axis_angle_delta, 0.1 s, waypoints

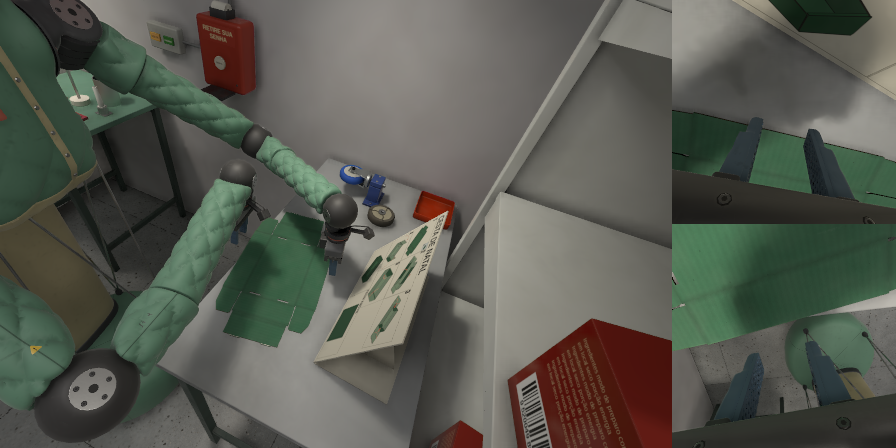R 520 161 78, -7 -1 -100, -5 -100 2, 41. L 813 168 49, 7 -2 -100, 5 -100 2, 40. Base. Camera 853 -424 774, -7 72 -69, 96 23 14

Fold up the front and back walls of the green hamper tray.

right position: -1.2 0.7 -4.0; rotation: -0.49 -0.86 0.09 0.3
left position: 0.0 0.0 -2.5; rotation: 0.48 0.83 -0.28 0.1
base: 0.0 -0.1 0.0
